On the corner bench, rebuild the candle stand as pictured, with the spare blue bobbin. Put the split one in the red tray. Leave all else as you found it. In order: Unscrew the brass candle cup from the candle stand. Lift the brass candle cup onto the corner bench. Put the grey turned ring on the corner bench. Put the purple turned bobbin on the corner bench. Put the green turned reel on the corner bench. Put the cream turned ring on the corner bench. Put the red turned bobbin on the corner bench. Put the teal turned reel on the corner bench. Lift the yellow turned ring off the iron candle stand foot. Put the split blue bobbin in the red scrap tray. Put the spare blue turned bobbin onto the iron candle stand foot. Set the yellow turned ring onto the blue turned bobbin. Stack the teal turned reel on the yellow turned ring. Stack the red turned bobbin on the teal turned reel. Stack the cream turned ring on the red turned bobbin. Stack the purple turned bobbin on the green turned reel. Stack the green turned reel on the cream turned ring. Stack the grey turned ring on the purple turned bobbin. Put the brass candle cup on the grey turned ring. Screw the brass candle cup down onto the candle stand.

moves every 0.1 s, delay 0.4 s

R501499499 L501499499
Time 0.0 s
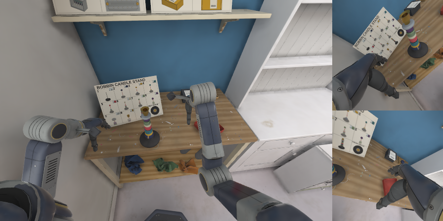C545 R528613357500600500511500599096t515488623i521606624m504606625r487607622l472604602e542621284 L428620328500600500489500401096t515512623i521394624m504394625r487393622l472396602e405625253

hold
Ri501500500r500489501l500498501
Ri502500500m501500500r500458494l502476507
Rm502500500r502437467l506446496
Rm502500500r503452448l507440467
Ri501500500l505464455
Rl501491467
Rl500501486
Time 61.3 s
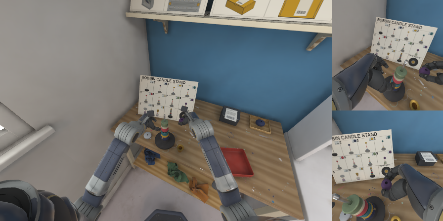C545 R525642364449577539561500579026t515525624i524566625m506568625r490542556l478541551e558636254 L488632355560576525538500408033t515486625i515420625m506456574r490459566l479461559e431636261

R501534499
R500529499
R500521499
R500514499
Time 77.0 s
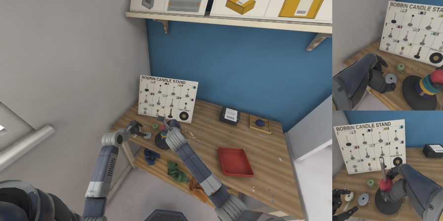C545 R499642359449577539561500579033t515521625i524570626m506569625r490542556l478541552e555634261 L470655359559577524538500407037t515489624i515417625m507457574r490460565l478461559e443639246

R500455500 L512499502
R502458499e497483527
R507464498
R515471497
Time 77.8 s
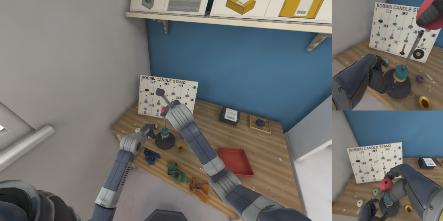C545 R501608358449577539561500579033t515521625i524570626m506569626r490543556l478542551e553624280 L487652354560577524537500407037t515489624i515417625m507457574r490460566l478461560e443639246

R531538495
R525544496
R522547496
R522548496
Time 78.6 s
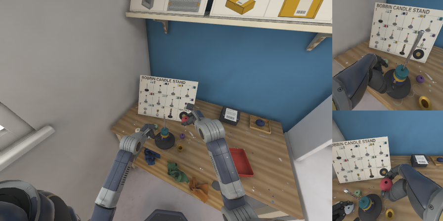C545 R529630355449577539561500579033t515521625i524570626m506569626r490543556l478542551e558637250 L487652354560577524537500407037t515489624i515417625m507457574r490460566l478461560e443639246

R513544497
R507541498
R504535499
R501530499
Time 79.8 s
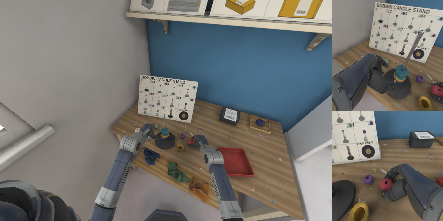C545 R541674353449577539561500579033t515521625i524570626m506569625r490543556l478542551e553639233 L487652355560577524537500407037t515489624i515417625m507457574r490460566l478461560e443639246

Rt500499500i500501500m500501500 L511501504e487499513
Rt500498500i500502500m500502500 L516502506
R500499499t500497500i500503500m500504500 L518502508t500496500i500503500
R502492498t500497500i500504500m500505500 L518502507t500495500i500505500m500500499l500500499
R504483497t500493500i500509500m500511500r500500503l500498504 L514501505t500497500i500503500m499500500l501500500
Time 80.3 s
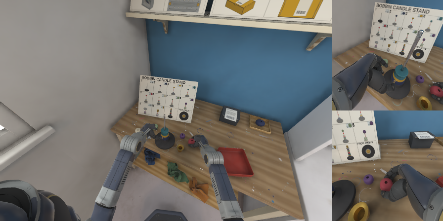C545 R541674353449577539561500579034t515520625i524570626m507569626r490543556l478542551e553639233 L489652355560577524537500407037t515489624i515417625m507457574r490460566l478461560e440639249

R506473494t500495500m500508500r500499504l500499503 L508500502t500496500i500505500
R506465492t501500500i500502500m500502500r500498507l501498506 Lt500496500i500505500
R501460490t501501500i500500499m500499500r500499504l501499504
R495458490r500501503l500500503 Lt500501500i500504500
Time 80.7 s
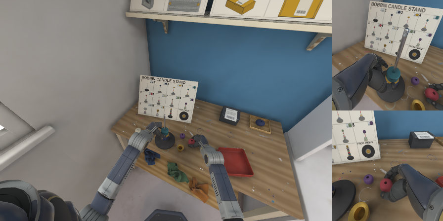C545 R542672352449577539561500579043t514517625i524574626m507574625r490543556l478542551e553639232 L496653359559577524537500407032t515486624i515421625m507457574r490460566l478461559e436637257

R489457489r500500502l500500502 L500499499t500498500i500502500
R484456489r500500502 Lt500493499i500506499m501500498r500500498l500500498
R483458488 Lt501488499i501509499m501500497r500500497l500500497
R484461488500500500500r500499501l501500501 L500497499i501510499m500500497r500500497
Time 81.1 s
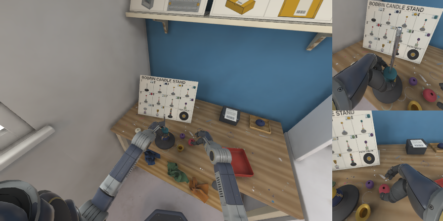C545 R543656349449577540562500579050t515514625i524579625m507579625r490541563l479539557e552639231 L497654359560577524537500407028t515483624i515425625m506457574r490460566l479461560e436637258

R487469491i500500501r500499501 L500489499t501489498i501511498m500500497r500500497l501500497
R491480494r500499501 L500479499t501488498i501512498m500500497r500500497
R496490497t500500499 L500468499m500500497r500500497l501499498
R499496499 L500459499m500500497r500500497l500500498
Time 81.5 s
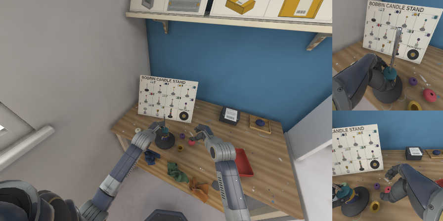C545 R537638344449577540562500579050t515514625i524579625m507579625r490541565l478539559e554639235 L497653359560577524537500407024t515481624i515427625m506457572r490460564l479461557e436637258

L500455499m500500497l500500498e488489531
L500454499m500500497r500499497l500500498e488486535
L500454499e491484536
L500455499m500499498l500499499e494482536
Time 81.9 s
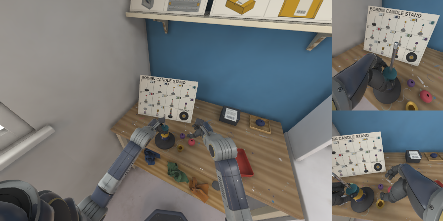C545 R534630342450577540562500579050t515514624i524579626m507579625r490540566l479539559e555639238 L497643359560577524538500407024t515481624i515427625m506457568r490460560l480460554e433635265

L500457499m500499498r499499499e496481534
L499461500e497480531
L493468506m500499499r499499499l500499499
L485477513
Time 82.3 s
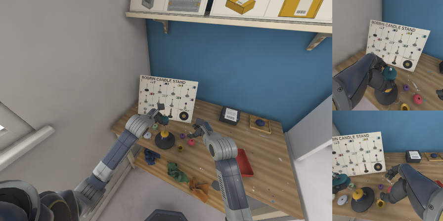C545 R534630342449577539562500579050t515514624i524579626m507579625r490540566l479539559e555639238 L497622359560577524538500407024t515481624i515427625m506456565r491459557l479460552e429629280

L475491522
L468504528
L469518528
L473531524e492508484
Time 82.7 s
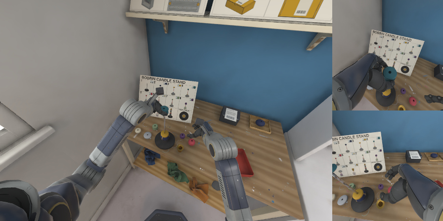C545 R534630342449577540562500579050t515514624i524579626m507579625r490540566l479539559e555639238 L495607361560577524538500407025t515481624i515427625m506455563r490458556l478459551e427621291

L477539520e495511480
L480544517e500512480
L482546516e502511482
L482546516e502509485
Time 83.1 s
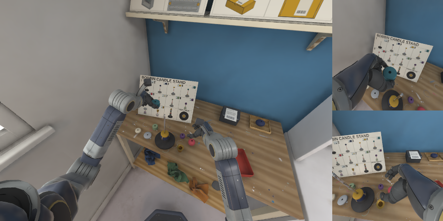C545 R534630342449577539562500579050t515514624i524579626m507579625r490540566l479539559e555639238 L483611373560577524537499407025t515481624i515427625m506455563r490458556l478459551e423622287

L481546516e501506489
L482546515e501503493
L483545515e501502497
L485545513
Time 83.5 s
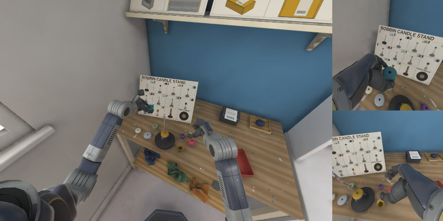C545 R534630342449577539562500579050t515514624i524579626m507579625r490540566l479539559e555639238 L474631382560577524537500407025t515481624i515427625m506455563r490458556l478459551e423627279

L489543509
L494540505
L498535501e502500501
L500530499e501500501
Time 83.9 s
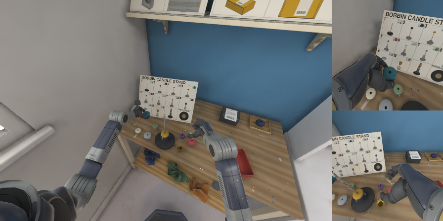C545 R534631342449577539562500579050t515514624i524579626m507579625r490540566l479539559e555639238 L466652389560577524537500407025t515481624i515427625m506455563r490458556l478459551e423628278

L500522499e502500501
L501514499e502500502
L500506499e501499501
Le501499501
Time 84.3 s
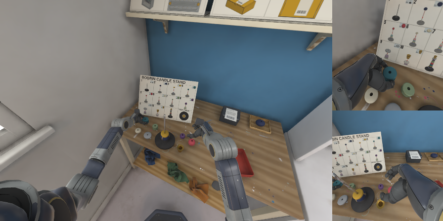C545 R534630342449577539562500579050t515514624i524579626m507579625r490540566l479539559e555639238 L464669391560577524537500407025t515481624i515427625m506455563r490458556l478459551e424628277

hold
hold
Lt500491499i501509499r500499500
L501499499t500497500i500503500
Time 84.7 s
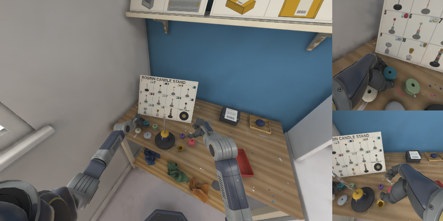C545 R534630342449577540562500579050t515514624i524579626m507579625r490540566l479539559e555639238 L464675391560577524537500407025t515481624i515427625m506455563r490458556l478459551e425628278

Lt500501500i500499500r500501500
Lt500502500i500498500r500501500
Lt500503500i500497500
Lt500504500i500496500
Lt500505500i500495500m500501505r500500503l500500503
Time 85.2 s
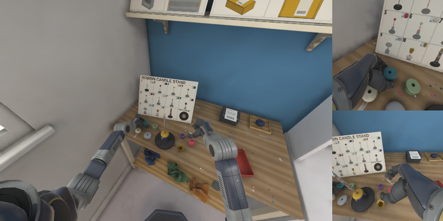C545 R534631342449577539562500579050t515514624i524579626m507579625r490540566l479539559e555639238 L464674391560577524537500407026t515481624i515426626m506455563r490457556l478459551e425628278

Li500496500m500502507r500501503l500501503
Lm500502507r500501507l501502506
Lm500500506l500500503
L500498499m500500504r500500504l500500503
L498491498m500500503r500500502
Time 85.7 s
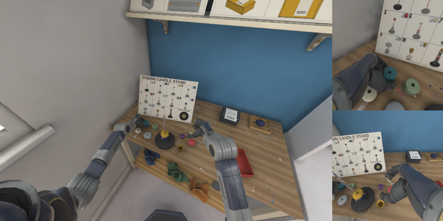C545 R534631342449577539562500579050t515514624i524579626m507579625r490540566l479539559e555639238 L464675391560577524537500407034t515487624i515420626m506456566r490459558l478459553e425628278

L495482497r500500502l500500502
L493472493
L494466487t500503500i500496500r500500501l501500501
L503472476
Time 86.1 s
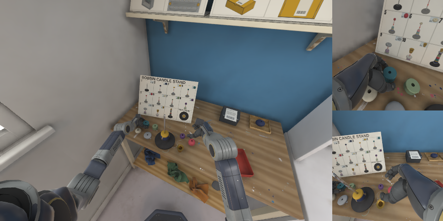C545 R534631342449577539562500579050t515514624i524579626m507579625r490540566l479539559e555639238 L464674391560577524537500407035t515488624i515419626m506457573r490459564l478460557e425629277

L514483465l501501501e509514471
L522491458500500500500e517516464
L525495456
L526498455
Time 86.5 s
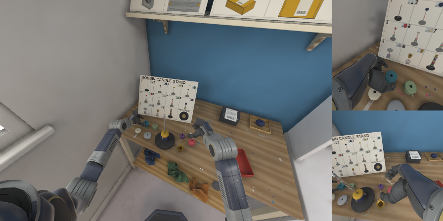C545 R534631342449577539562500579050t515514624i524579626m507579625r490540566l479539559e555639238 L461662387559577524538500407037t515489624i515417626m506457574r490460566l478460559e425631271

L526499456
L529498462
L532498469
L529499484
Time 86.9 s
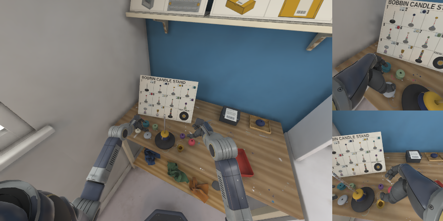C545 R534630342449577539562500579050t515514624i524579626m507579625r490540566l479539559e555639238 L470658369559577525538500408040t515491624i515415626m506457574r490460566l479461560e435638254

L522500497
L511500502
L503500501
hold
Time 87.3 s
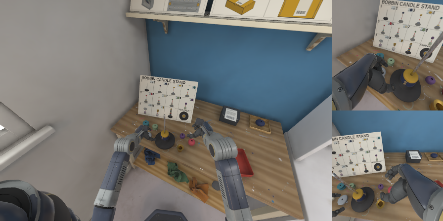C545 R534631342449577539562500579050t515514624i524579626m507579625r490540566l479539559e555639239 L482657354559577525538500408040t515491624i515415626m506457574r490460566l479461560e446639242

hold
L506500501
L513501504
L518501506
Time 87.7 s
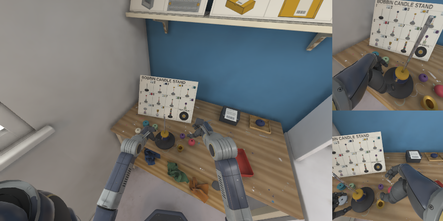C545 R534631342449577539562500579050t515514624i524579626m507579625r490540566l479539559e555639238 L486658355559577524538500407040t515491624i515415626m506457574r490460566l479461560e445639244

L519502507t500497500i500503500
L518501506t501496500
L515501504t500497500
L508500502t500497500i500503500
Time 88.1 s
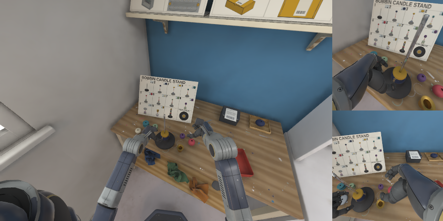C545 R534631342449577539562500579050t515514624i524579626m507579625r490540566l479539559e555639239 L490658356559577524538500407040t515491624i515415626m506457574r490460566l479461560e441639249

L502499500t501493499i501507499m500500498r500500498l500500498
Lt500501500i500500499m500499500r500500501l500501500
Lt500498500i500503500r500500501l500500501
Li500503500m500500501r500500501l500500501
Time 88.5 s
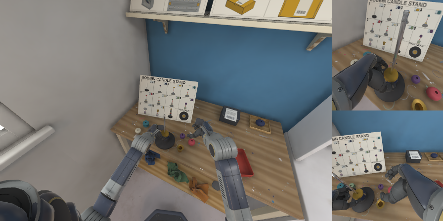C545 R534631342449577539562500579050t515514624i524579626m507579625r490540566l479539559e555639238 L497659358559577524538500407035t515488624i515418626m506457574r490460566l479461560e438638255

Lt500493500i500508500m500500499r500500498l500499499
Lt501489499i501511499m500500497r500500497l501500497
R499501499t500496501i500504500m500504500 Lt501489499m500500497r500500497l501500497
R494507500t500491501i500509500m500510500 Lt500488498i501512498m500500497r500500497
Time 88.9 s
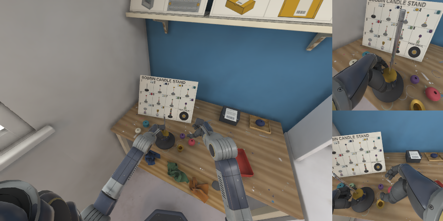C545 R534631342449577539562500579050t515514624i524579626m507579625r490540566l479539559e555639238 L497659359559577524538500407031t515485624i515422625m506456574r490460566l479461560e438638255

R488516501t500492500 L500498499t500488498m500500497r500500497l501500498
R481528503 L500491499i501512498m500500497r500500497l501499498e495499506
R475538504 L500480499t501488498m500500497r500500497l500500498e492498510
R473541505 L500468499m500500497r500500497l500500498
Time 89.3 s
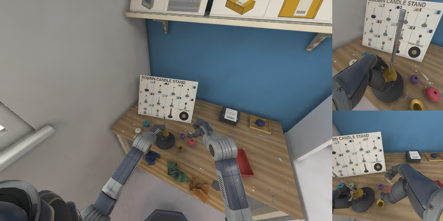C545 R533631342449577540562500579055t515511625i524582626m507582626r490540566l479539559e555639238 L497659359559577524538500407027t515483624i515425625m506456571r490460563l479461557e438638255

R472542506 L501459499
R472539508 L500455500m500500497r500499498l500499498
R473535511 L500455499
R479526511 L500455499e489488532
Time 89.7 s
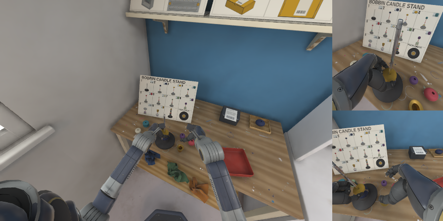C545 R524645344449577539561500579068t515505624i524588626m507589625r490540566l479539559e554639234 L497653359559577524538500407026t515482624i515425625m506456567r490460560l479460554e436637259

R485516509 L501455499m500499499r499499499l500499499e489485535
R492507504 L500455499e492483536
L500457498e495482535
L500461498r500498499e496482531
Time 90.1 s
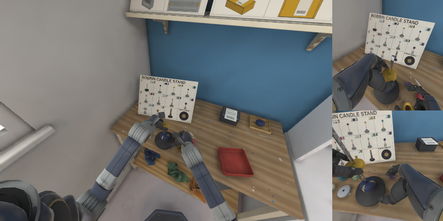C545 R512662349449577539561500579069t515505624i524588626m507589625r490540566l479539559e555639238 L498633359559577524538500407026t515482624i515425625m506456564r490459557l479460552e432633271

L496466498e496484524
L481479496e491493505
L465492493
L457504490
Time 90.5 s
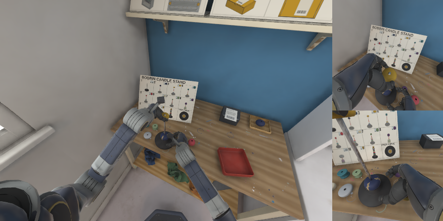C545 R509664351449577540562500579069t515505624i524588626m507589625r490540566l479539559e555639240 L497614358559577524538500407027t515482624i515425625m506455563r490458557l478459551e429626285

L456512490
L460523491
L464532492
L467537493
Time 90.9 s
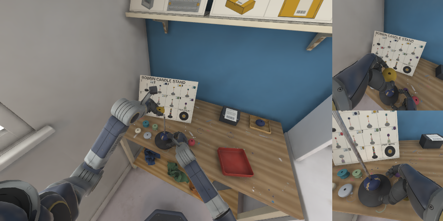C545 R509665351449577539562500579069t515505624i524588626m507589625r490540566l479539559e555639240 L487607357559577524538500407027t515482624i515425625m506455563r490457556l478459551e425627281

L470536493
L477528494
L485519496
L492510498
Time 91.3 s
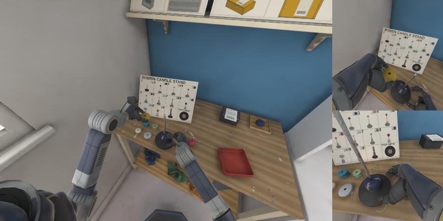C545 R510665351449577539562500579069t515505624i524588626m507589625r490540566l479539559e555639240 L469619353560576524538500407027t515482624i515425625m506455563r490457556l478459551e429635260

hold
hold
hold
R494500504e504499511
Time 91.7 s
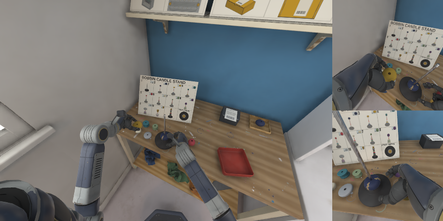C545 R510665351449577539562500579069t515505624i524588626m507589625r490540566l479539559e555639240 L460630352560576524538500407027t515482624i515425625m506455563r490457556l478459551e436638251

R488501509
R485502512
R481502513t500503500i500498500m500496500
R483501512t500505500i499500500m500498500
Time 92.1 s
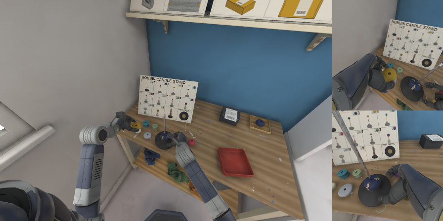C545 R508665352449577539561500579069t515505624i524588626m507589625r490540566l479539559e556639242 L460630352560577524538500407027t515482624i515425625m506455563r490457556l478459551e436638251

R486501509t500510500i499498500m500496500r500500498l500500498
R492500505t500501500i500501500m500499500r500500501l500500501
Ri500498500r500500501l500500501
Rl500500501
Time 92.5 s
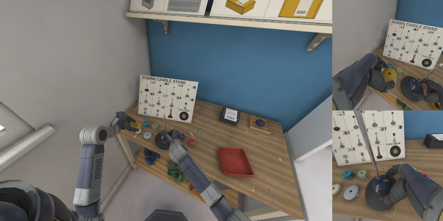C545 R501666357449577539562500579064t515507624i524587626m507587625r490540566l479539559e556637252 L460630352559577524538500407027t515482624i515425625m506455563r490457556l478459551e436638251

Rt500504500m500496500
Ri500497500m500495500
Rt500505500i500497500m500495500
Rt500504500i500497500m500495500
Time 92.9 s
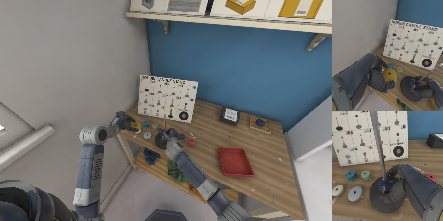C545 R499666359449577539562500579062t515509624i523586626m507585626r490540566l479539560e556636255 L460630352559577524538500407027t515482624i515425625m506455563r490457556l478459551e436638251

Rt500499500i500496500m500495500
Ri500496500m500495500
Ri500495500m500494500
Ri500495500m500500499
